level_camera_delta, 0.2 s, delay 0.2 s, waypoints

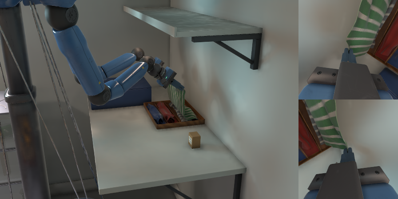R 157 502 1513, 78 60 18, 59 -80 14, 2. L 105 503 1738, 78 60 18, -59 80 -13, 3. Base. Camera 709, 0 35 94, 100 1 0

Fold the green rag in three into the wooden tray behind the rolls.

R525520505501500498498 L525520505500500498498 B500500500
